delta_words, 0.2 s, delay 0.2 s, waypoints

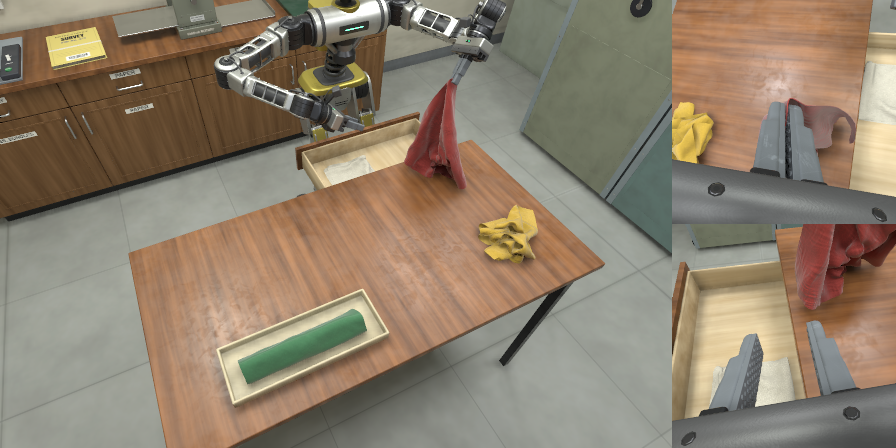R 73 840 1144, 82 51 28, 41 -17 -90, 37. L 355 671 1132, -44 74 -51, -42 34 85, 2. Base. Camera 1845, 0 76 65, 100 -1 0

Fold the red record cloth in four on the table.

R left 5 down 1 near 5 tipaway 6 ccw 1 tipright 6 L left 20 up 59 away 28 tipaway 2 cw 1 tipleft 3 close 2 B500500500
